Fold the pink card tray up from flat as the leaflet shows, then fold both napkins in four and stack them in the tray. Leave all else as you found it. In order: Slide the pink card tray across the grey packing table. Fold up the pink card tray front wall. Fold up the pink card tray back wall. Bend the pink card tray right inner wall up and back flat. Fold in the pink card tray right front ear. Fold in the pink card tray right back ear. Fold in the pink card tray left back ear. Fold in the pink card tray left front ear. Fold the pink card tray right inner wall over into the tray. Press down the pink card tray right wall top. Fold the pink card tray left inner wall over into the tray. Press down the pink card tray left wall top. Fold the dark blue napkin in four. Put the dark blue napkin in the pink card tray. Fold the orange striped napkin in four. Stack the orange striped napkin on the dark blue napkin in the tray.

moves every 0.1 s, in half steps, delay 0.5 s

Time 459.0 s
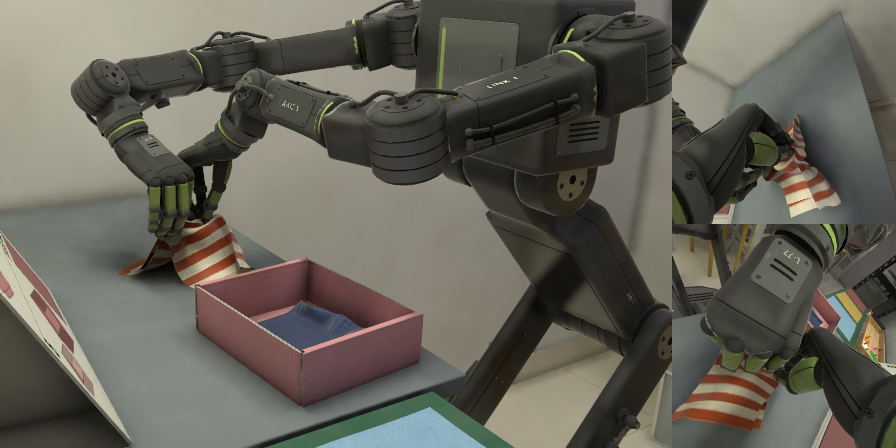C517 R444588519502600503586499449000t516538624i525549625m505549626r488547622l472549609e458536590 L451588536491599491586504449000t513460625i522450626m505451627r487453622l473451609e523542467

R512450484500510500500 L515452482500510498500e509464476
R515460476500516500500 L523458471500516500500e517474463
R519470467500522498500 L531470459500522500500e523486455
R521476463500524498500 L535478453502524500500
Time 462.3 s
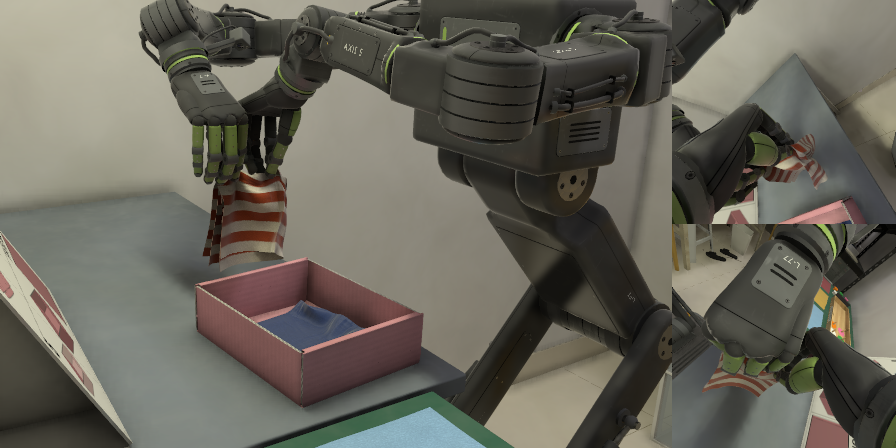C517 R467565505503600501562499422000t516538624i525549625m505549626r488547622l472549609e457527594 L480565518488599495562504422000t513461625i522450625m505450627r488453622l473451609e539525437

R534514497 L536514497
R528514487 L528516487
R521514481 L521516481
R519514479 L517514481
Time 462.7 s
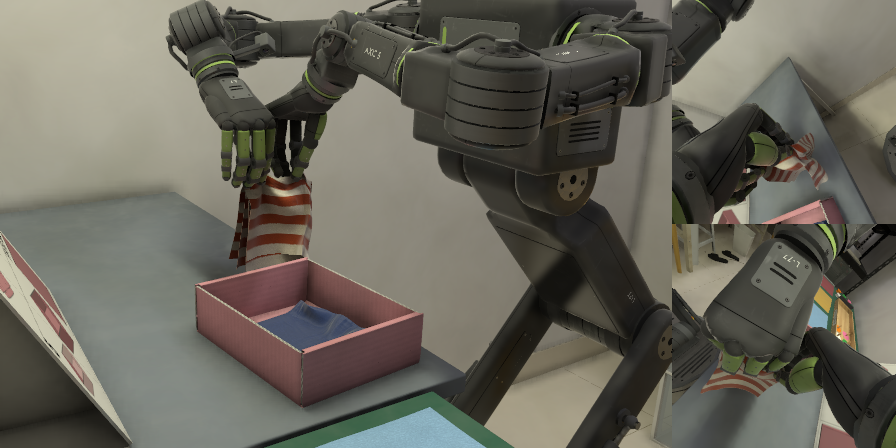C517 R476567508503600501562499422000t516538624i525549625m505549626r488547622l472549609e458528598 L489567521488599495562503422000t513461625i522450625m505450627r488453622l473451609e541526436

R516512484 L514510486
R512508490 L512506490
R506502494 L508502494
L504500498
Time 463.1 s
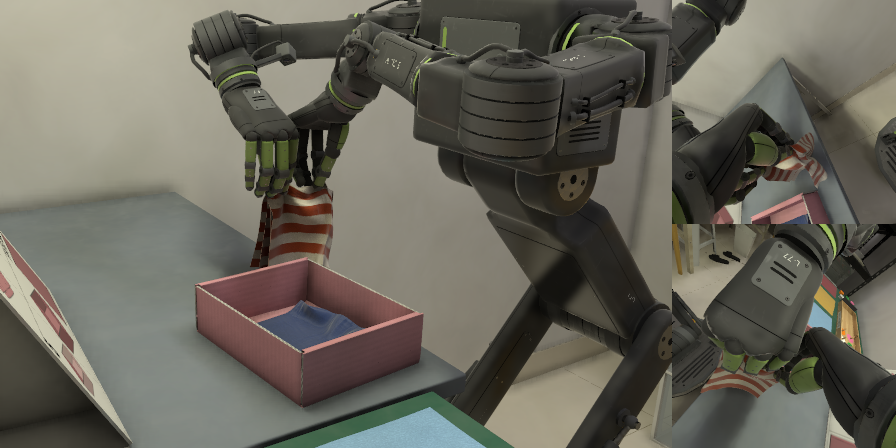C517 R483570508503600501562499422000t516538624i525549625m505549626r488547622l472549609e458530598 L496570521488599495562503422000t513461625i522450625m505450627r487453622l473451609e544529433

hold
hold
hold
hold
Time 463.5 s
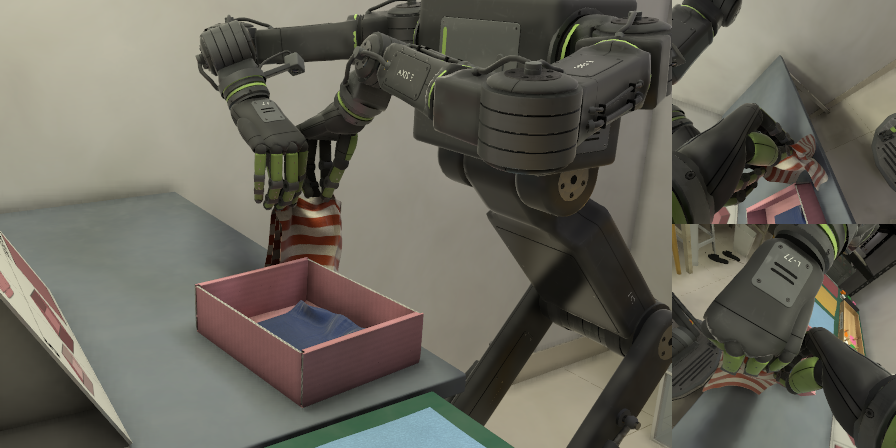C517 R486573504503600501562499422000t516538624i525549625m505549626r488547622l472549609e458531594 L499573517488599495562503422000t513461625i522450625m505450627r488453622l473451609e548530430

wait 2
R500498496e498492498 L498498496
R496498492 L494500492e504494496
R492498486 L490500486
R487498482 L487498482
R485502480 L487500480
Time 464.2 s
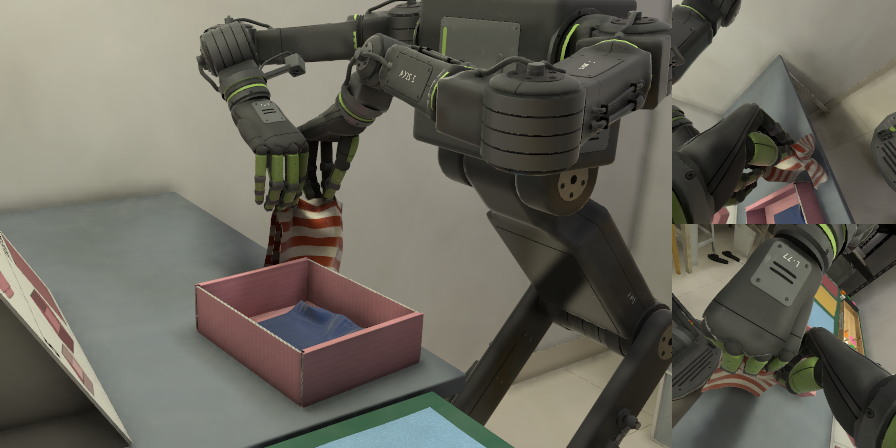C517 R486573504503600501562499422000t516538624i525549625m505549626r488547622l472549609e458531594 L499573517489599495562503422000t513461625i522450625m505450627r487453622l473451609e548531430

R485500480 L485498480
R485498482 L485498480
R487498482 L485500480
R487498480 L487500482
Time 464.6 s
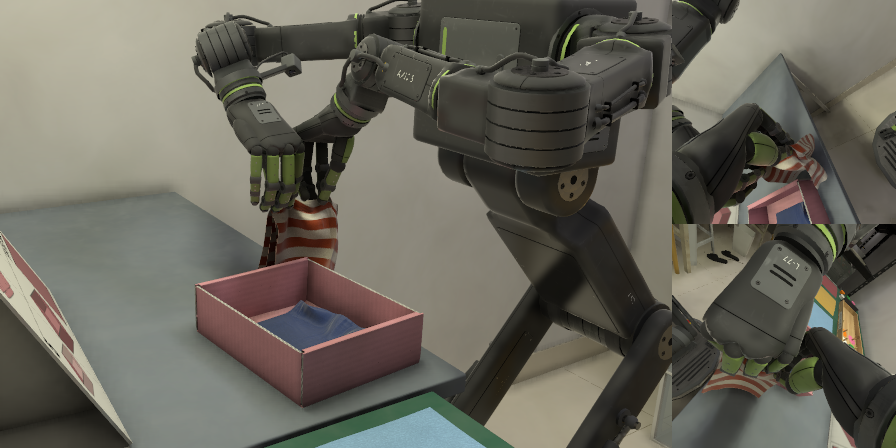C517 R484573502503600501562499422000t516538624i525549625m505549626r488547622l472549609e457530592 L497574515489599495562503422000t513461625i522450625m505450627r488453622l473451609e549530430

R487500480 L487500482
R487500480 L485500480
R485500480 L485498480
R485498480 L487498480
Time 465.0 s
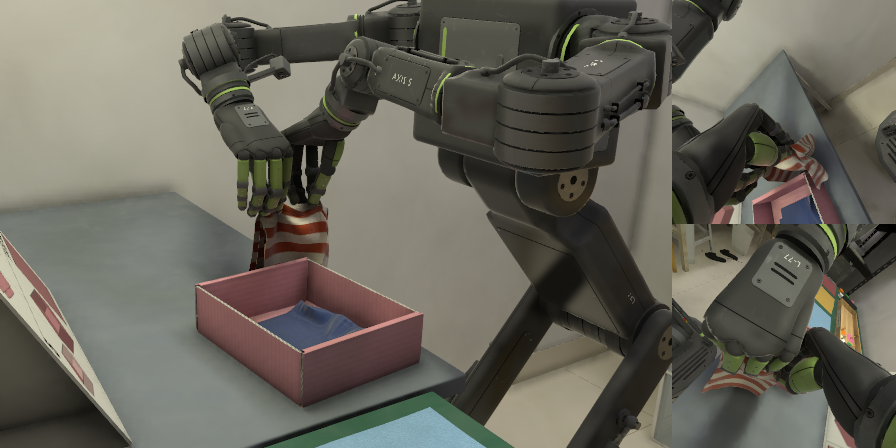C517 R480574497503600501563499422000t516538624i525549625m505549626r488547622l472549609e457530588 L493574510489599495562503422000t513461625i522450625m505450627r488453622l473451609e551530428

R487498482 L487500480
R487498482 L487500480
R487500480 L487500480
R489500478 L489500478
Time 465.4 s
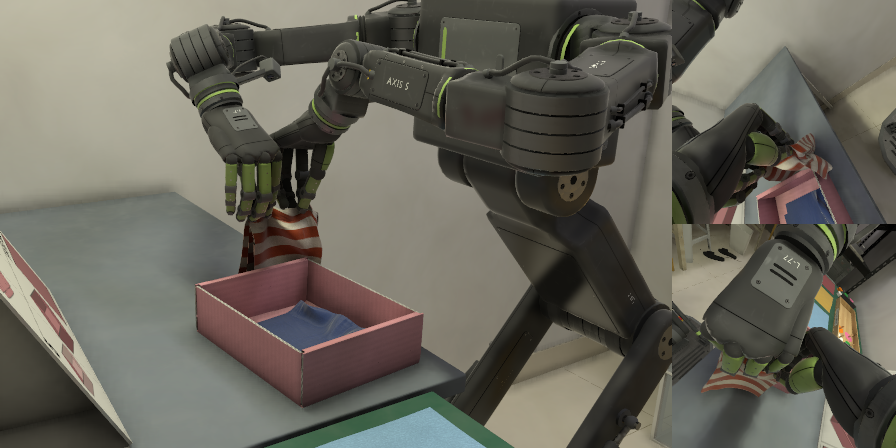C517 R477574493503600501562499422000t516538624i525549625m505549626r488547622l472549609e457531584 L490574506489599495562503422000t513461625i522450625m505450627r488453622l473451609e552530427

R493500476 L491500478
R493500476 L491500478
R493500478 L493500478
R493500478 L493500478
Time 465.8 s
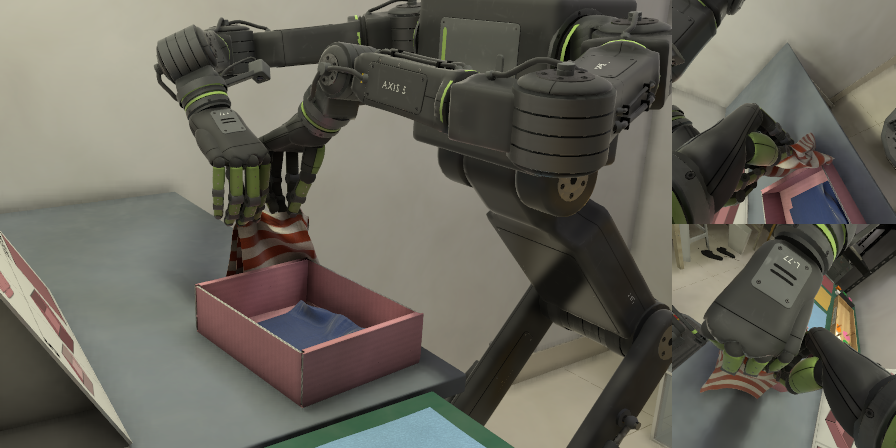C517 R474574489503600501563499422000t516538624i525549625m505549626r488547622l472549609e458531580 L487574502489599495562503421000t513461625i522450625m505450627r488453622l473451609e554530426

R493500478 L493500478
R494500484 L493500482
R496500488 L496500488
hold
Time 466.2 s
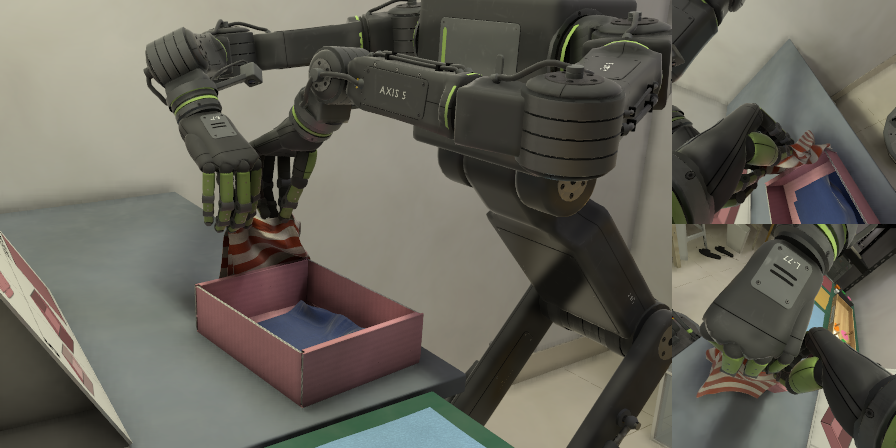C517 R471575483503600501563499422000t516538624i525549625m505549626r488547622l472549609e458532574 L485575497489599495562503421000t513461625i522450625m505450627r488453622l473451609e555530425

L502498500
hold
hold
hold
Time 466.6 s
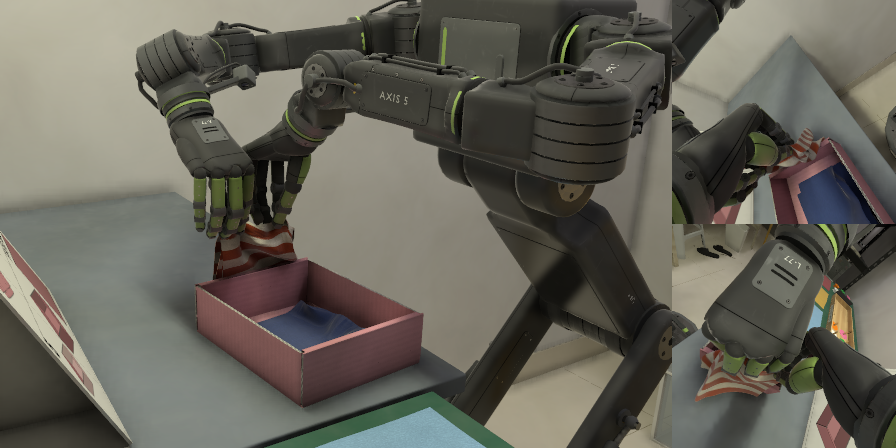C517 R470575479503600502562499422000t516538624i525549625m505549626r488547622l472549609e459532570 L483575492489599495562503422000t513461625i522450625m505450627r488453622l473451609e557531424

hold
L500498502
R500498504 L500498504
hold
R502498502
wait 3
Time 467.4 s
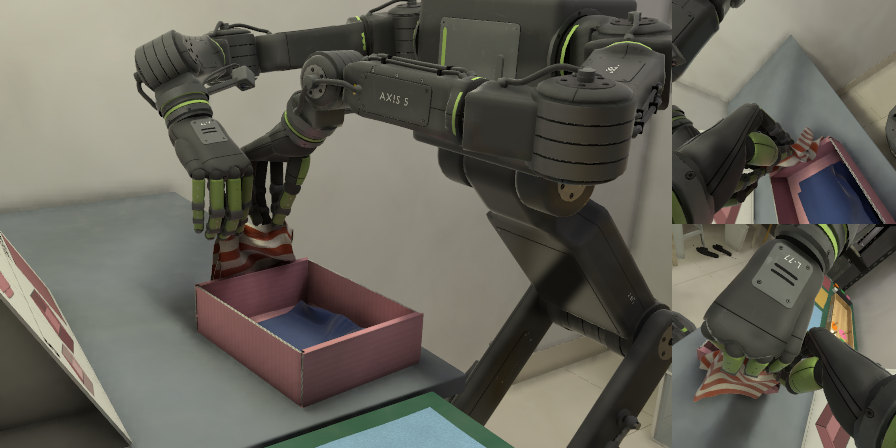C517 R470575479503600501563499422000t516538624i525549625m505549626r488547622l472549609e459532569 L483576492489599495562503422000t513461625i522450625m505450627r488453622l473451609e558531424

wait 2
R502498498 L502500498
R504500494 L504502494
R506504490 L506504490
R508506488 L508506486e512498494
R508506486 L508506486
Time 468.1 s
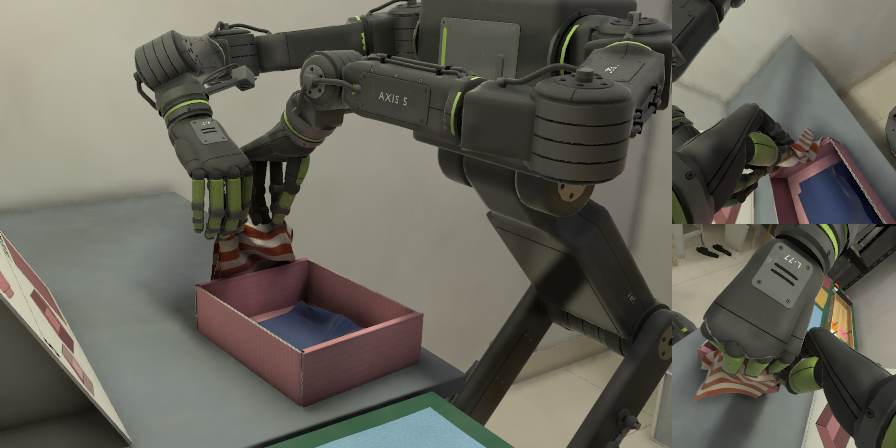C517 R469575479503600501562499422000t516538624i525549625m505549626r488547622l472549609e459532569 L483575492489599495562503422000t513461625i522450625m505450627r488453622l473451609e557531424

R510506486 L508504486
R508506486 L508506486
R508506486e504496484 L508506486
R510506486 L508506486
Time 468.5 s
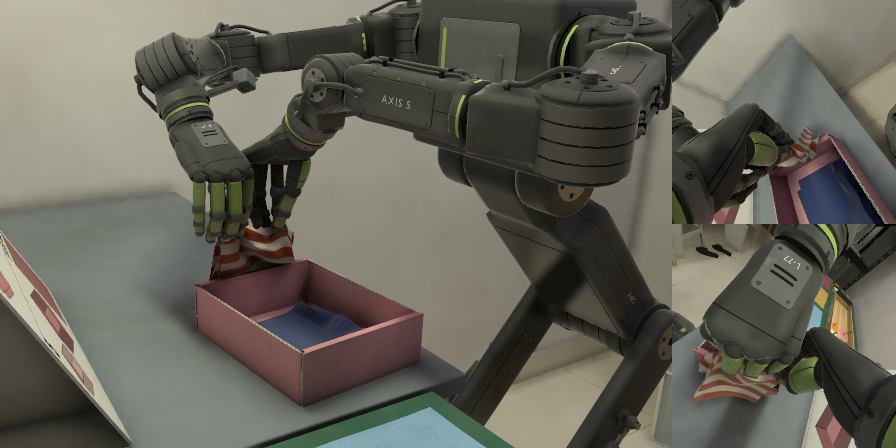C517 R470576477503600501562499422000t516538624i525549625m505549626r488547622l472549609e460532567 L483576490489599495562503422000t513461625i522450625m505450627r488453622l473451609e558531424

R508506488 L510506488
R510506488 L510506490
R512508490 L510508490
R512508490 L512510490
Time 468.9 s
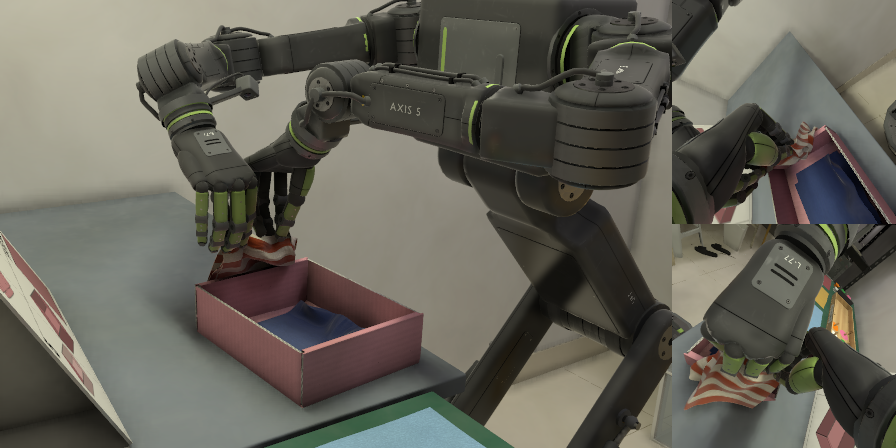C517 R471578474503600502562499422000t516538624i525549625m505549626r488547622l472549609e461533564 L485578486489599495562503422000t513461625i522450625m505450627r488453622l473451609e561531422

R510508490 L512508490
R512508490 L512508490
R512508492 L512508490
R512508492 L512510490
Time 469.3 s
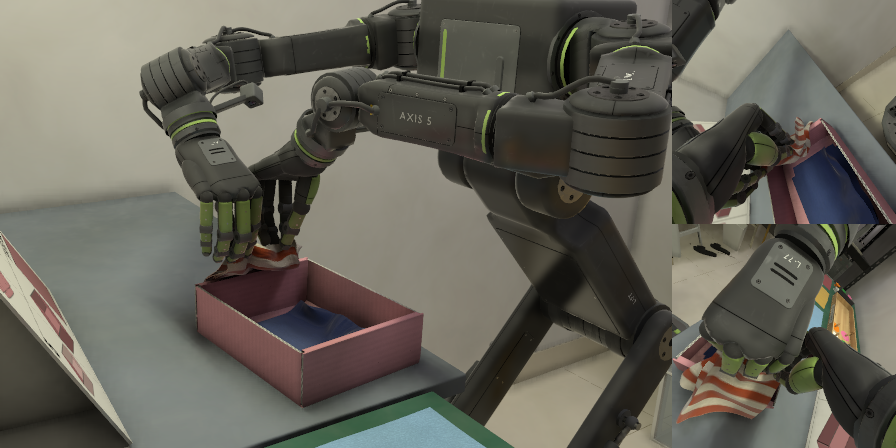C517 R473580470503600501563499422000t516538624i525549625m505549626r488547622l472549609e462533561 L486580484489599495562503421000t513461625i522450625m505450627r488453622l473451609e564533421

R512508492 L510508490
R510506492 L508506494
R506502494 L506502496
L504500498
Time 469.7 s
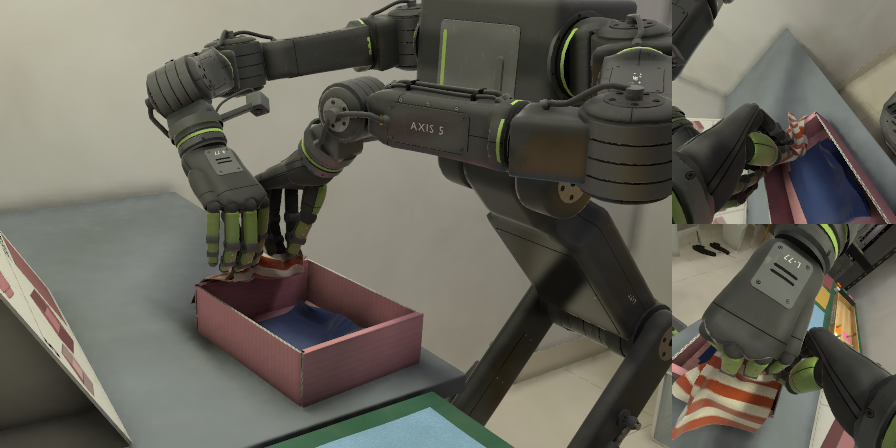C517 R476582468503600501563499422000t516538624i525549625m505549626r488547622l472549609e463534559 L489582481489599495562503421000t513461625i522450625m505450627r488453622l473451609e568534420

hold
hold
hold
hold
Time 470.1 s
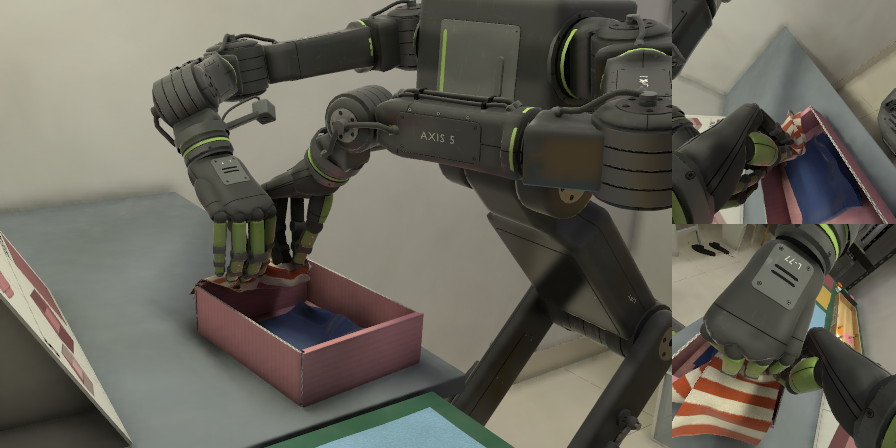C517 R478584465503600501563499422000t516538624i525549625m505549626r488547622l472549609e464535556 L491584479489599495562503421000t513461625i522450625m505450627r488453622l473451609e571535419

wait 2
R504500502 L504500502
R508504500 L508504500
R514506498 L512508498
R518508497 L516508498
R518510497 L518508497e516498496
R518510497 L518508497e516498496
R516508496 L516510496e516500496
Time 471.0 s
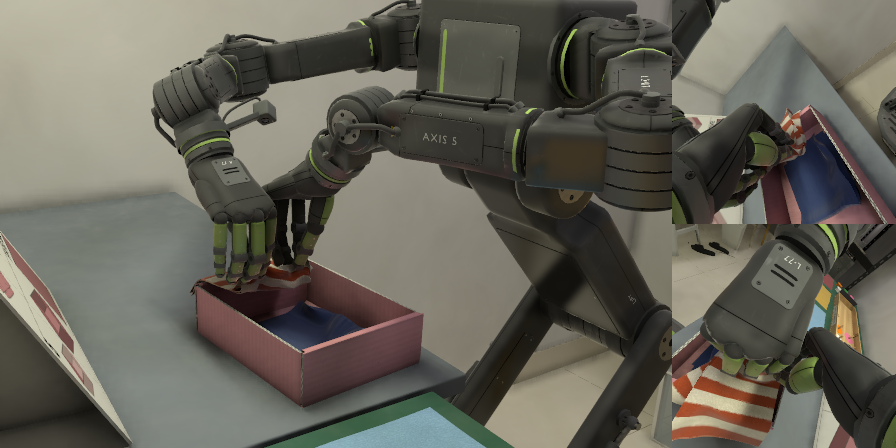C517 R478584465503600501563499422000t516538624i525549625m505549626r488547622l472549609e464536556 L491585478489599495562503421000t513461625i522450625m505450627r488453622l473451609e571535419

R514508496 L514510496
R514508496 L514508496
R514508496 L514508496
R514508496 L514508494
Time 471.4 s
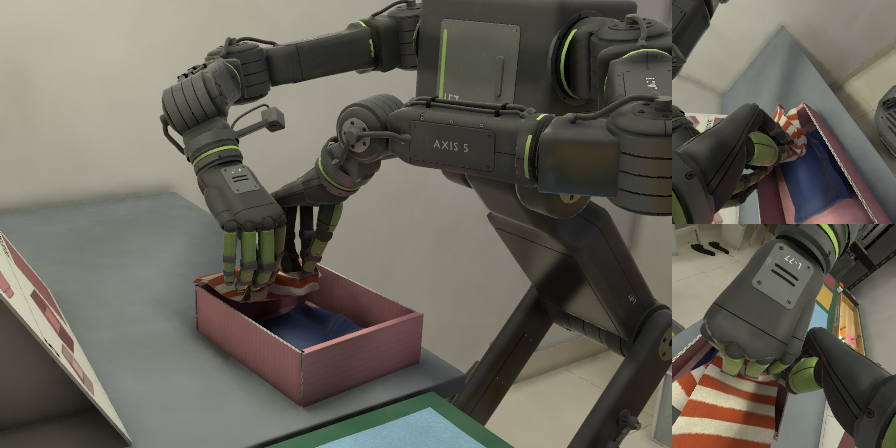C517 R481587464503600501563499422000t516538624i525549625m505549626r488547622l472549609e465537555 L494587477489599495562503422000t513461625i522450625m505450627r488453622l473451609e575535418

R512508496 L512510496
R512508494 L512510496
R512508494 L512508494
R510508494 L512506494
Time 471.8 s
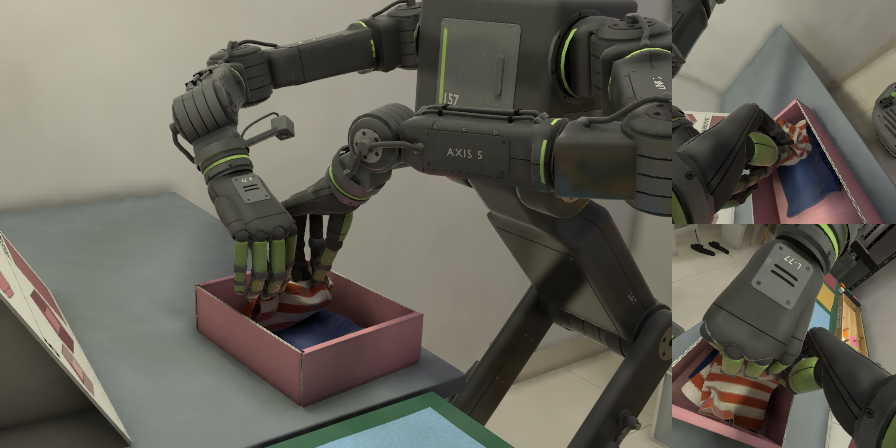C517 R484589463503600501563499422000t516538624i525549625m505549626r488547622l472549609e465538554 L497589476489599495562503421000t513461625i522450625m505450627r488453622l473451609e578536417

R510508494 L510506494
R510506494 L508508494
R508506494 L508508492
R508506492 L508506492
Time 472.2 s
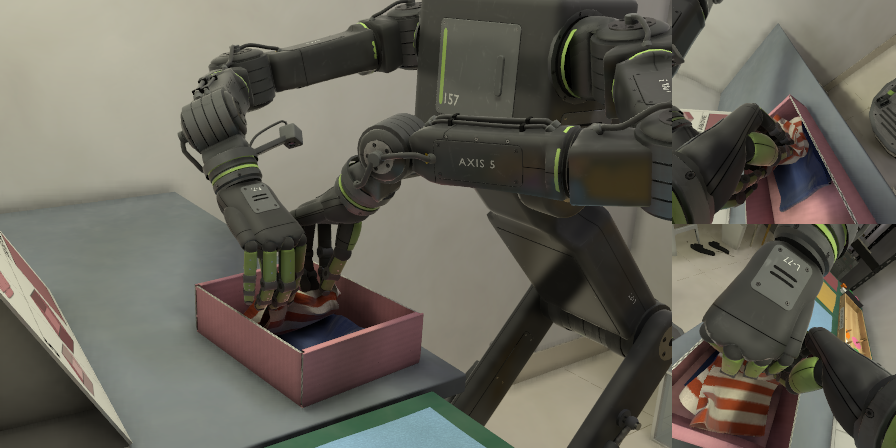C517 R487591461503600501563499422000t516538624i525549625m505549626r488547622l472549609e467539552 L500592474489599495562503421000t513461625i522450625m505450627r488453622l473451609e581536417

R508506492 L508506492
R510506494 L508506494
R508506494 L508506494
R508504494 L508504494
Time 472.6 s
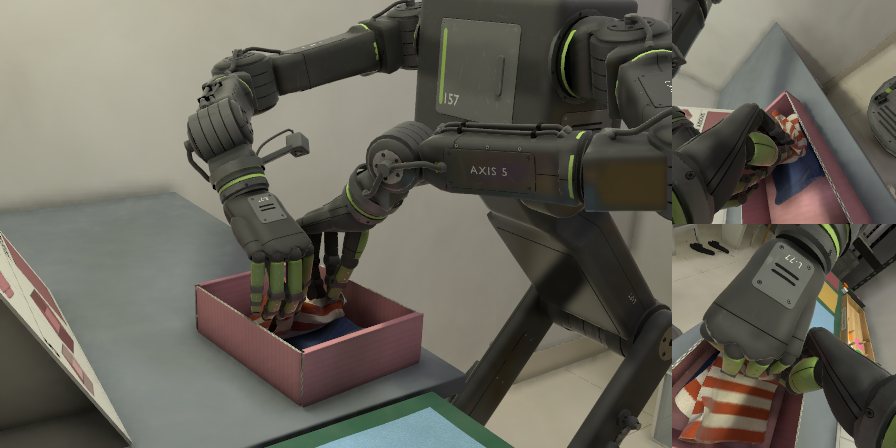C517 R489593459503600501563499422000t516538624i525549625m505549626r488547622l472549609e468540550 L502593472489599495562503421000t513461625i522450625m505450627r488453622l473451609e584537416

R508504494 L508504494
R508504494 L508504494
R508504494 L508504494
R508504494 L508504492
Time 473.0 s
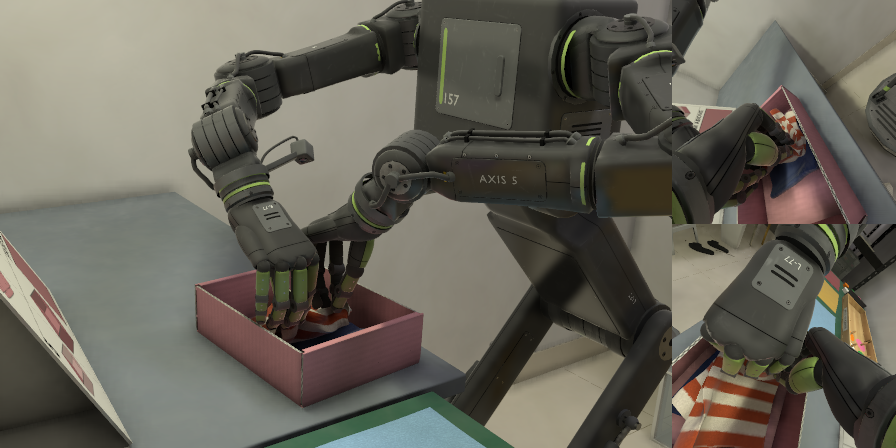C517 R490595457503600501563499422000t516538624i525549625m505549626r488547622l472549609e469541548 L503595470489599495562503421000t513461625i522450625m505450627r488453622l473451609e586537416

R508504494 L508506494
R506506494 L506506496
R504506496t501520492i494490496m500493497 L504506498
R504508498t500512496i495494498m500495498 L504508498
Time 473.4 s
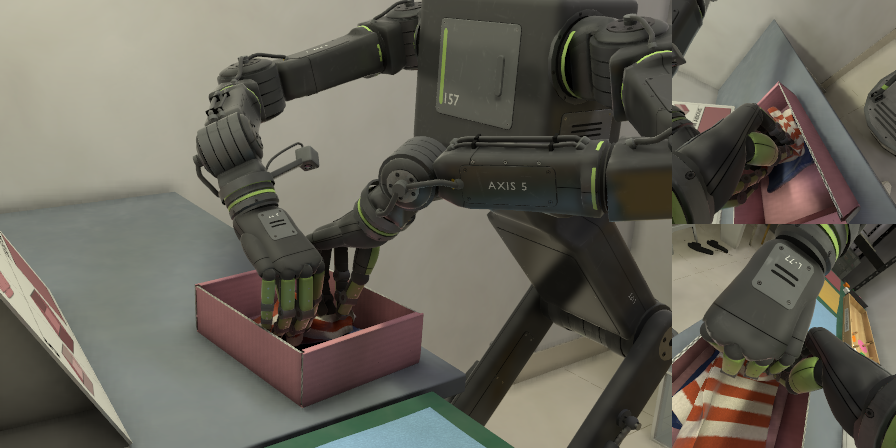C517 R492597455503600501563499422000t516538624i525549625m505549626r488547622l472549609e471542546 L505597468489599495562503421000t513461625i522450625m505450627r488453622l473451609e589538416

R504508500i496493497 L504508498
R504506500t501513496i498491496 L504506498
Re502496494 L502504500
R502500502
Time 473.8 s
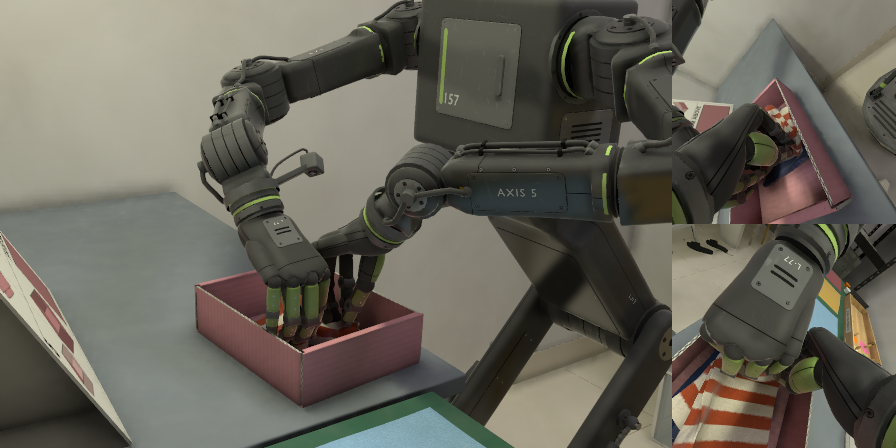C517 R493598453503600501563499422000t516538624i525549625m505549626r488547622l472549609e472543544 L506598466489599495562503421000t513461625i522450625m505450627r488453622l473451609e591538416

hold
hold
hold
hold
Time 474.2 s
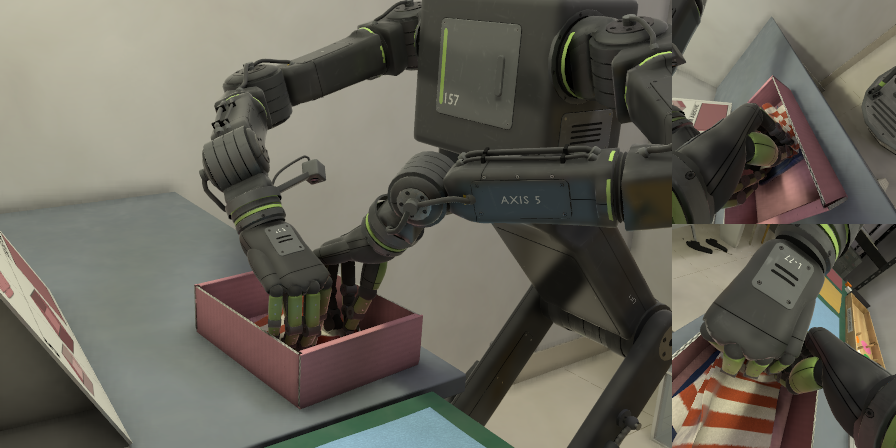C517 R494600452503600501563499422000t515538624i521552626m504550626r488547622l472549609e473544543 L507600465489599495562503421000t513461625i522450625m505450627r488453622l473451609e592539416

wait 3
Rt502511496i500492497m500496497r500501500l500501500 Lt503486495i499506498m500505497r500499500l499498501
Rt501502499i500500499m500504499r499508500l498507501 Lt503496497i499496500m499496498r499492500l498493501
Rt500493500i500509500m500513500r500513501l499515501 Lt502507499i500488500m499486500r500487501l499484501
Rt500489501i500512500m501514500r500515500l500514500 Lt502511500i500485500m500486500r500485500l500483500
Rt500489501i500512500m501511500r500511499l501511499 Lt501512501i500485499m500489500r501489499l501489499
Rt500495500i500506499m500505499l501506499 Lt500506500i500492499l501495499
Ri500502500r500503500 Li500498500r500497500
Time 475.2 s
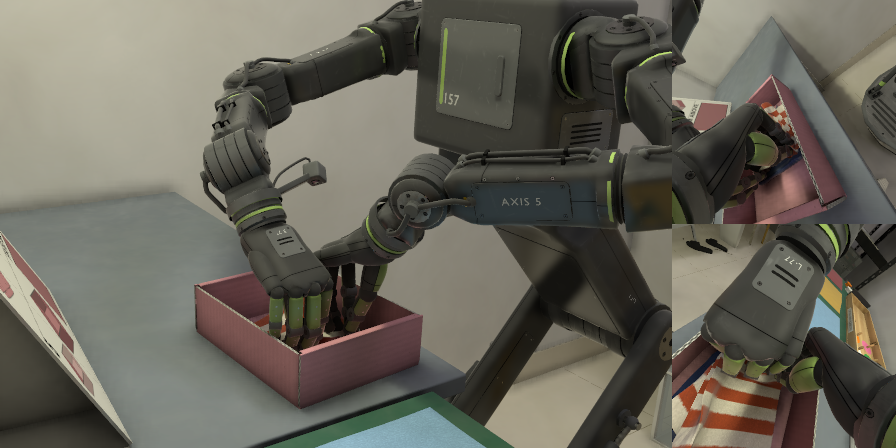C517 R494601452503600501563499422000t515539624i521553626m504550626r488547622l472549609e473544543 L507601465489599495562503421000t513461625i521450625m504450627r488453622l473451609e592539416

hold
Rm500499500
hold
hold
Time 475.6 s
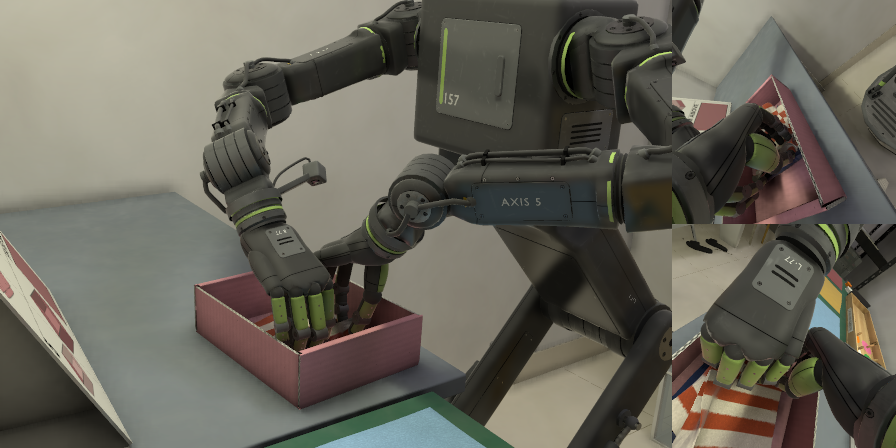C517 R494601452503600501563499422019t515530625i521564626m504564626r487563622l472565610e473544543 L507601465489599495562503421019t515470625i521436625m504436626r487437622l472434609e592539416

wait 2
R500498504
R500496504 L500496504
R500494502 L500494504
R500492502 L500492502
R502490502 L500490502
R502488502 L500488502
R500484502 L500486502
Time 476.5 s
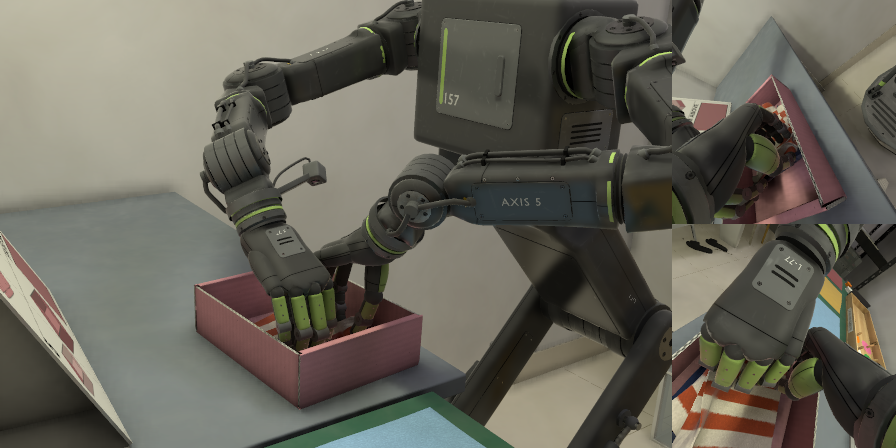C517 R494601452503600501563499422022t515528624i521566626m504565625r487566622l473568609e473544543 L507601465489599495562503421022t515472624i521434625m504434626r488434622l473432609e592539416

R500482504 L502484502
R500480504 L502482504
R500480502 L500480504
R500478502 L500476502
